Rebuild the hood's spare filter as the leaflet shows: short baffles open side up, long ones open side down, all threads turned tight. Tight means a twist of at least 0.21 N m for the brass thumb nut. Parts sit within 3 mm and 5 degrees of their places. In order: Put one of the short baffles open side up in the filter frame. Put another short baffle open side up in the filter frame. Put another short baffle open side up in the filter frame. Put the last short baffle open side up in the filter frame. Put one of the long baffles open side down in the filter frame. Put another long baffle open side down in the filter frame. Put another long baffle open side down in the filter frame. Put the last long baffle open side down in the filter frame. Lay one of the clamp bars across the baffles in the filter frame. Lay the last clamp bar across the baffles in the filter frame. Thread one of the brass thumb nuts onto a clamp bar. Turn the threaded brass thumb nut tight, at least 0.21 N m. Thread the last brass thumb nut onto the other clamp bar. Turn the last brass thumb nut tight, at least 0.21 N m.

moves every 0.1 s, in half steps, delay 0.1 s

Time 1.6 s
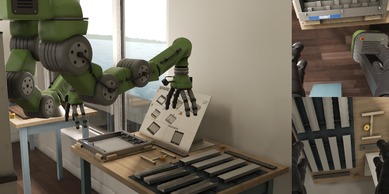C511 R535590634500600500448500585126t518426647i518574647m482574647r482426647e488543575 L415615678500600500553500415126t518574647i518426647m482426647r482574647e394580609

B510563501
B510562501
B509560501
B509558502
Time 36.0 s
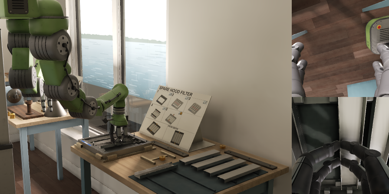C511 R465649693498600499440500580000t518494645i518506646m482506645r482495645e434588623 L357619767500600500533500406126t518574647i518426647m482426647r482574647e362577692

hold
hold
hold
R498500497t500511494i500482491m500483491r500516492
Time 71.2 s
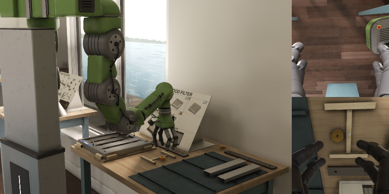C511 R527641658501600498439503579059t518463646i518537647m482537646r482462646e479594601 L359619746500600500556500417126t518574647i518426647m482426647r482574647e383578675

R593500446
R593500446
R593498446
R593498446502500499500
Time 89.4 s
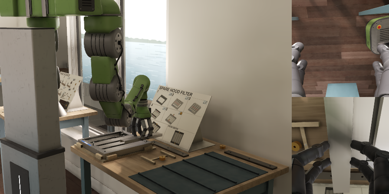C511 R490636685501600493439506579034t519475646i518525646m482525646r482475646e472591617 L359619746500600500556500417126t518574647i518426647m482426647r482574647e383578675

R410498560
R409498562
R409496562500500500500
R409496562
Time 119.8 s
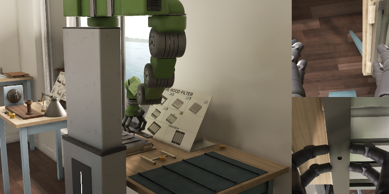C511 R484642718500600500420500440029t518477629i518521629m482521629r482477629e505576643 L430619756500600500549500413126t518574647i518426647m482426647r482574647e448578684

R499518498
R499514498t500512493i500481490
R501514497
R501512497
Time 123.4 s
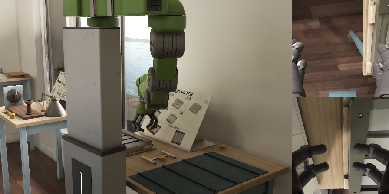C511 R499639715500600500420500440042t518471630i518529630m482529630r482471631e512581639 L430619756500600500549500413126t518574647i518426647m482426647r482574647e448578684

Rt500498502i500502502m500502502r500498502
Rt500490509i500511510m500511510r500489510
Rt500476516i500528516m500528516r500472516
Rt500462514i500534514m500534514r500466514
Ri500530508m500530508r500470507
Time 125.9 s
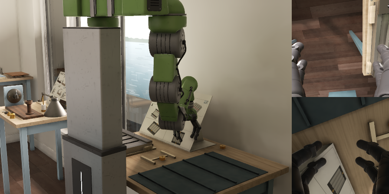C511 R554637674499600501405499469061t518459647i518535647m482535647r482466646e528594604 L430619756500600500549500413126t518574647i518426647m482426647r482574647e448578684

R597508448499518498500t500507499i500493499m500493499r500506499
R604510472499522498500t500502501i500505501m500505501r500494501
R602510507499522498500t500501500i500504500
R592510542499522498500
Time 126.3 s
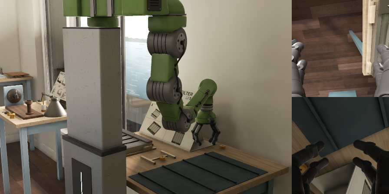C511 R575639669499600500401499484054t518464647i518534647m482534647r482466647e534593606 L430619756500600500549500413126t518574647i518426647m482426647r482574647e448578684

R578510571499520498500r500498500
R566508589501518497500
R556506597501516497500
R550506598503516496500
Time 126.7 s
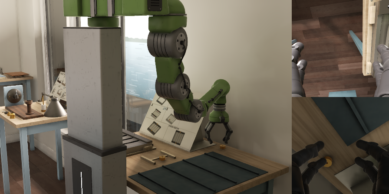C511 R590641687499600499400499497057t518464647i518536646m482536647r482464647e547585624 L430619756500600500549500413126t518574647i518426647m482426647r482574647e448578684

R541512582503514498500
R528522555503508498500
R514522529503504498500
R505510509
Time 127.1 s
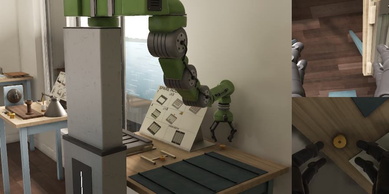C511 R597646700499600499400499504057t518464647i518536646m482536647r482464647e554576636 L430619756500600500549500413126t518574647i518426647m482426647r482574647e448578684

hold
R498500497
hold
R499506498t500506500i500495500m500494500r500506500
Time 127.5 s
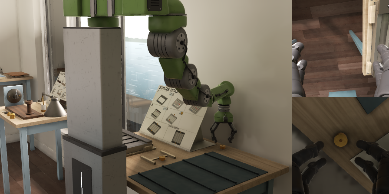C511 R597646700500600500400500504057t518464647i518536646m482536647r482464647e554576636 L430619756500600500549500413126t518574647i518426647m482426647r482574647e448578684

R497520499t500511500i500489500m500488500r500511500
R497530499t500512500i500488500m500488500r500512500
R498528497t500512500i500488500m500487500r500512500
R499518498t500512500i500488500m500488500r500512500
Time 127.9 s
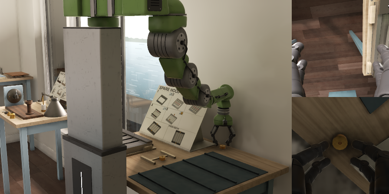C511 R596651700500600500400500504033t518476647i518525647m482524647r482475647e555576637 L430619756500600500549500413126t518574647i518426647m482426647r482574647e448578684

R498512497t500505500i500490500m500494500r500505500
R498506497t500499500i500495500m500494499r500505500
Rt500505498i500493497m500493497r500506498
Rt500516494i500481492m500481491r500519492
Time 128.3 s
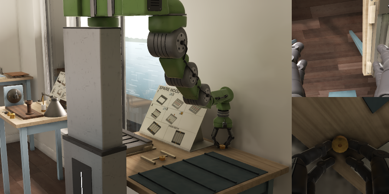C511 R596653700500600500400500504024t518479647i518519647m482515646r482483647e555575637 L430619756500600500549500413126t518574647i518426647m482426647r482574647e448578684

Rt500525489i500471486m500472485r500528485
Rt500525489i500469485m500475486r500525486
R501498497m500482491r500518491
Rt500521491i500471486m500484492r500516492
Rt500520491i500472487m500486493r500515493
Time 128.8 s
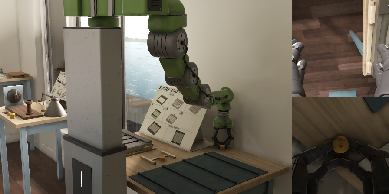C511 R596653700500600500400500504021t518483646i518519646m482504642r482493642e555575637 L430619756500600500549500413126t518574647i518426647m482426647r482574647e448578684

Rt500518492i500474488m500488494r500513493
R499496498i500475489r500512494
R498478497t500517493i500476490m500489495r500512495
R500450496m500490495r500511495
R489432485500490500500
R469430469500474500500t500516494i500477491
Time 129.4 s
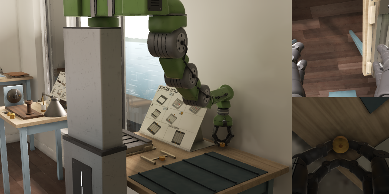C511 R596647700500600500400500504021t518482646i518519646m482504642r482493643e553578634 L430619756500600500549500413126t518574647i518426647m482426647r482574647e448578684

R448448449500456500500i500478491m500491496r500510495
R433472432498440501500
R424492425498432501500t500515494i500479492m500492496r500509496
R423498424498430501500r500508496
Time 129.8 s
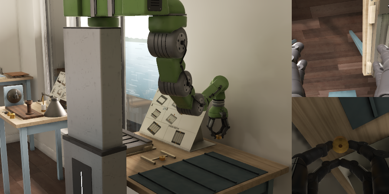C511 R584637689501600501405501468021t518482646i518519646m482505642r482493643e542587621 L430619756500600500549500413126t518574647i518426647m482426647r482574647e448578684

R421500425497430502500i500480492m500493496
R419500428497428502500t500514495m500493497r500507497
R414500436498424501500i500481493
R410500449498422501500
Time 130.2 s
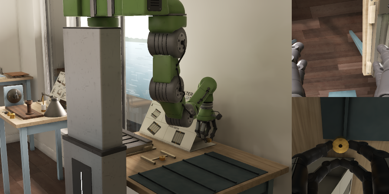C511 R567637674500600501434501425021t518482647i518519646m482505642r482493643e531592605 L430619756500600500549500413126t518574647i518426647m482426647r482574647e448578684

R408498466498420501500m500494497
R407498485498420501500
R404500505498420501500t500513495i500482493r500506497
R405500523498420501500m500495498
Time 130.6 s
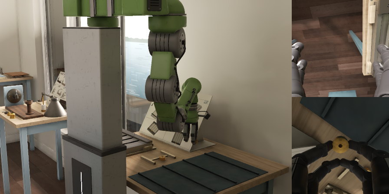C511 R548637668501600501487501401021t518482647i518519647m482505642r482493643e524592597 L430619756500600500549500413126t518574647i518426647m482426647r482574647e448578684

R407498538498422501500i500483494r500505498
R410496552501426502500
R412498560501428502500
R413498562501430502500
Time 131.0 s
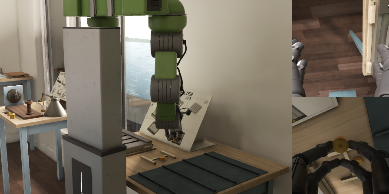C511 R528637678501600500543500410022t518482647i518520647m482505643r482493643e522590604 L430619756500600500549500413126t518574647i518426647m482426647r482574647e448578684

R413496562501432502500
R413496562501432502500
R413496562501430502500
R413496562501430502500
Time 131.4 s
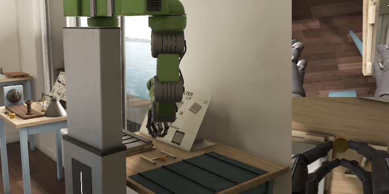C511 R509637692501600499582499443022t518482647i518520647m482505643r482493643e516586618 L430619756500600500549500413126t518574647i518426647m482426647r482574647e448578684

R415496561504432503500t500512496m500496498r500505498
R415496561504432503500
R424498553503440501500
R443500541503454501500i500484494r500504498
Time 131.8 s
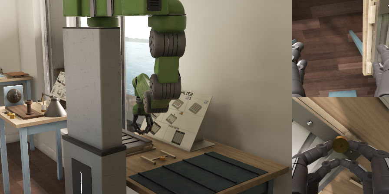C511 R491637705501600499599499490022t518482647i518519647m482505643r482493643e508579632 L430619756500600500549500413126t518574647i518426647m482426647r482574647e448578684

R465502524502472503500
R486500508502488503500t500511496i500485495m500497499
Rr500503499
hold
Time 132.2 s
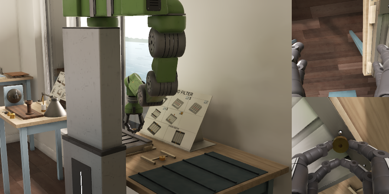C511 R485637710500600499600500507022t518482647i518520647m482505643r482493643e506576636 L430619756500600500549500413126t518574647i518426647m482426647r482574647e448578684

hold
R500498509502500499500i500486495m500498499
R500496516t500510496
R500496516
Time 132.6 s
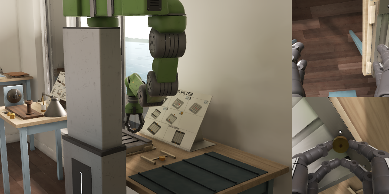C511 R485637711500600500600500508022t518482647i518520647m482505643r482492643e506575637 L430619756500600500549500413126t518574647i518426647m482426647r482574647e448578684

R499498510
R499506503
R501512497
R501514497t500511496i500485494m500496498r500504498
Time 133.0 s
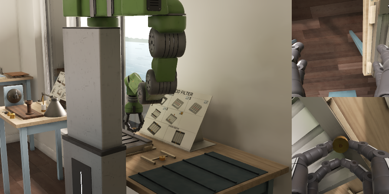C511 R485638714500600500600500507022t518482647i518520647m482506643r482492643e506575639 L430619756500600500549500413126t518574647i518426647m482426647r482574647e448578684

R501512497
R501510497
R501510497
Rt500512495i500484494m500496498r500505498
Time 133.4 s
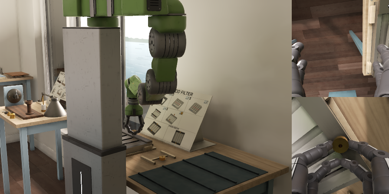C511 R485641714500600500600500508022t518482647i518519646m482505643r482493643e506575639 L430619756500600500549500413126t518574647i518426647m482426647r482574647e448578684

Rm500495498
R501500497
Rt500513495i500483494m500494498r500506497
R501500497500504500500t500516493i500479491m500491495r500510495
R499500498500518500500t500520492i500474489m500486493r500514493
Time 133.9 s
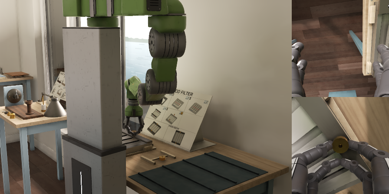C511 R484641714500600500600500507022t518482647i518519646m482505643r482493643e506575639 L430619756500600500549500413126t518574647i518426647m482426647r482574647e448578684

R495500498500538500500m500486492r500514492
R490500499500572500500t500520491i500473488r500515492
R486500503500602500500
R485500506500616500500
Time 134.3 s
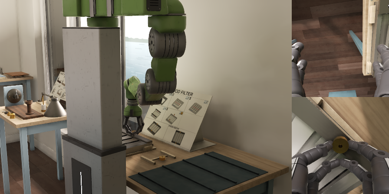C511 R483641714500600500595500468021t518482647i518519646m482504642r482494643e504576640 L430619756500600500549500413126t518574647i518426647m482426647r482574647e448578684

R487500510500618500500
R491500512500618500500
R494500515500618500500
R497498515501618502500
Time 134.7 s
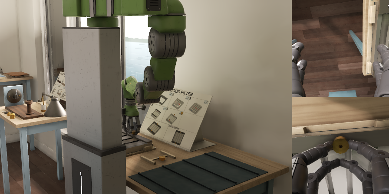C511 R480642717500600500536500407021t518482646i518519646m482504642r482494643e503574643 L430619756500600500549500413126t518574647i518426647m482426647r482574647e448578684

R502498515501618502500
R506500515500618500500
R510500513500618500500
R513498511502618499500
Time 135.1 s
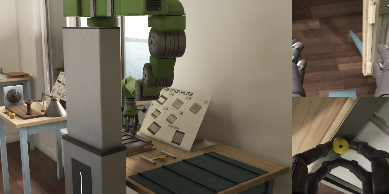C511 R480642721500600500451500413021t518483646i518519646m482504642r482494643e503571647 L430619756500600500549500413126t518574647i518426647m482426647r482574647e448578684

R516498507503618501500i499472488
R519500505501616502500
R519498501501616502500
R519500496500618500500
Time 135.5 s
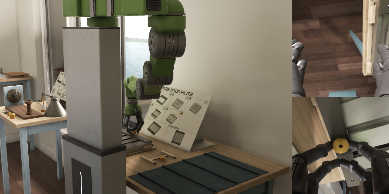C511 R484642723500600500402500482021t518483646i518520646m482504642r482494643e504571648 L430619756500600500549500413126t518574647i518426647m482426647r482574647e448578684

R519500494500618500500
R517498490500618500500
R516500487500618500500
R514500483500618500500
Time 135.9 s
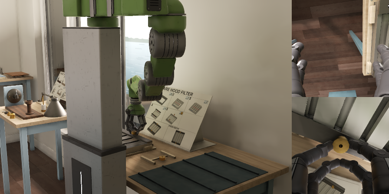C511 R487642722500600500424500565021t518483646i518520646m482504642r482494643e506574646 L430619756500600500549500413126t518574647i518426647m482426647r482574647e448578684

R510498481500616500500
R504498479500616500500
R503500480502610499500
R499500487502570499500
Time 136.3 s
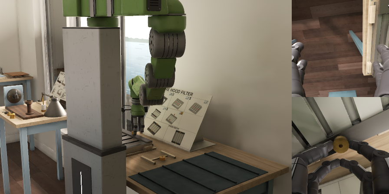C511 R489642718500600500500500600021t518483646i518519646m482504642r482494643e507579642 L430619756500600500549500413126t518574647i518426647m482426647r482574647e448578684

R501498493500526500500
Ri499472487m500486492
R502500499i499472487
Ri499472487
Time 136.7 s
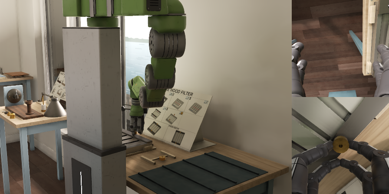C511 R489642717500600500521500598021t518483646i518519646m482504642r482493643e507579641 L430619756500600500549500413126t518574647i518426647m482426647r482574647e448578684

Ri499472487
R502500499500498500500t501515494i499478491m500489494r500512494
R502500499500492500500t500505498i500492498m500496498r500504498
R503498501500484500500t500499500i500501500m500501500r500499500
R501500502500478500500m500501500
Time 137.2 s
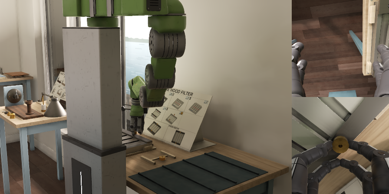C511 R489642717500600500517500599022t518482646i518520646m482505642r482493643e507579642 L430619756500600500549500413126t518574647i518426647m482426647r482574647e448578684

R501500502502468499500t499499500i500502500m500502500r500498500
R499498507502436499500t500499500i500502500m500502500r500498500
R498496513500404500500t500495500i500506500m500508501r500492501
R493496516499388498500t500493500i500507500m500514503r500487503
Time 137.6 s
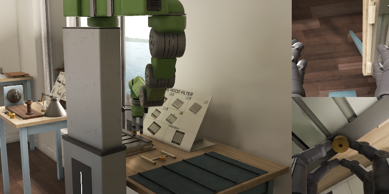C511 R489642719500600501480499598027t518479647i518522647m482507642r482490643e507576644 L430619756500600500549500413126t518574647i518426647m482426647r482574647e448578684

R489498513500386500500t500494500m500515503r500487503
R487498510500386500500t500499500i500502500m500512503r500490502
R486496508502386499500i500498500m500507502
R484496504502386499500m500504501r500497501
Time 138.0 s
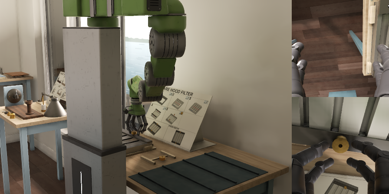C511 R487642722500600500413500549039t518473647i518528647m482522646r482477646e505572647 L430619756500600500549500413126t518574647i518426647m482426647r482574647e448578684

R483498498500386500500
R481498495500386500500
R483498494500386500500m500501500r500499500
R485498490500386500500
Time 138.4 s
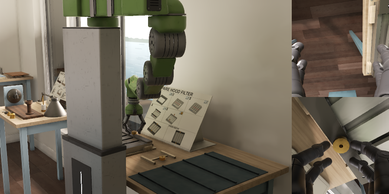C511 R483641723500600500406500467035t518475647i518526647m482525646r482475647e503570648 L430619756500600500549500413126t518574647i518426647m482426647r482574647e448578684

R488498486500388500500
R490498483502388499500
R493498479502386499500
R495500478500386500500e499514487
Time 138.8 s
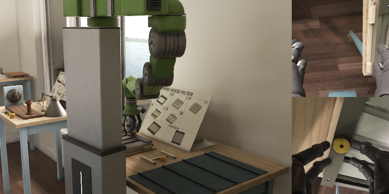C511 R481641720500600501463501407035t518475647i518526647m482525646r482474647e503572645 L430619756500600500549500413126t518574647i518426647m482426647r482574647e448578684

R500500479499386498500e500512488
R505498481499386498500e502512487
R508498482500386500500
R509498483500386500500
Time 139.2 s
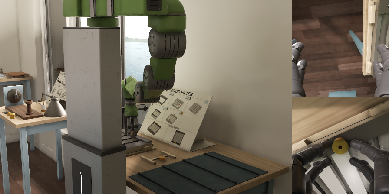C511 R481641716500600500546500411035t518475647i518526647m482525646r482474647e504576642 L430619756500600500549500413126t518574647i518426647m482426647r482574647e448578684

R512500484500386500500
R517498489500386500500
R516498491499394498500
R509498495499434498500
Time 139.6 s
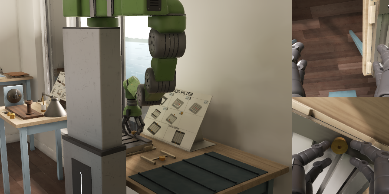C511 R484641714500600501597500475035t518475647i518526647m482525646r482474647e505576639 L430619756500600500549500413126t518574647i518426647m482426647r482574647e448578684

R503500496500476500500
hold
R501498497
R501498497500502500500t500503500i500497500m500497500r500503500
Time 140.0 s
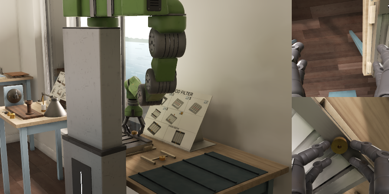C511 R484642714500600500600500495035t518475647i518526647m482525646r482474647e505576639 L430619756500600500549500413126t518574647i518426647m482426647r482574647e448578684

R499498498500508500500t500509500i500492500m500492500r500508500
R498498497500516500500t500504500i500497500m500497500r500503500
R496498497500522500500t500507498i500489497m500490497r500511497
R496500497500532500500t500514494i500480492m500480492r500520492
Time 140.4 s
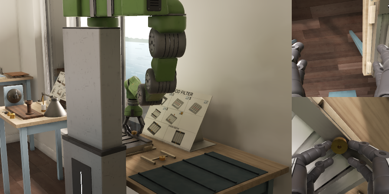C511 R484641714500600500599500487026t518479647i518521647m482521646r482479647e505576639 L430619756500600500549500413126t518574647i518426647m482426647r482574647e448578684

R491500500502564499500t500523489i500469484m500469484r500531484
R487498505502596499500t501523489i500470484m500474486r500526486
R486498508501610502500t501526488i500467483m500481490r500519490
R490496510501612502500m500482491
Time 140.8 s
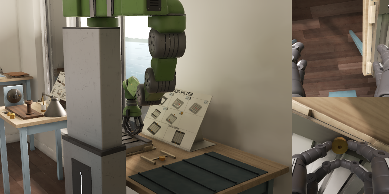C511 R482642715500600500578500438021t518481646i518518645m482505640r482495640e504576641 L430619756500600500549500413126t518574647i518426647m482426647r482574647e448578684

R492496514500612500500t500525489
R495496516500614500500
R500496516502614499500
R504498516502614499500
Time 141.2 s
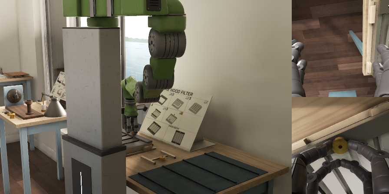C511 R480642718500600500505500400020t518482646i518518646m482505641r482495641e503573645 L430619756500600500549500413126t518574647i518426647m482426647r482574647e448578684

R506496515503612501500
R510496513503612501500
R513498511500612500500
R517498509500612500500
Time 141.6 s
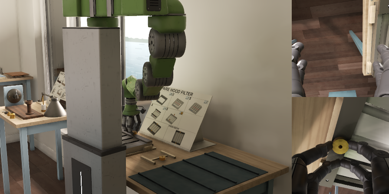C511 R481642721500600500429500430020t518482646i518519646m482505641r482495641e503571648 L430619756500600500549500413126t518574647i518426647m482426647r482574647e448578684

R517498506502612499500
R518496504502612499500
R520496498502612499500
R519498496501612502500
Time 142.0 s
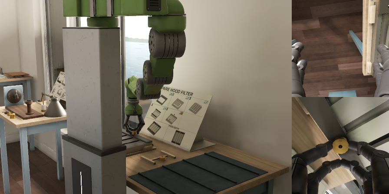C511 R485642723500600500400500506020t518482646i518519646m482505641r482495641e504572648 L430619756500600500549500413126t518574647i518426647m482426647r482574647e448578684

R518498492501614502500
R517496489500614500500
R515498485500614500500
R512498484500612500500
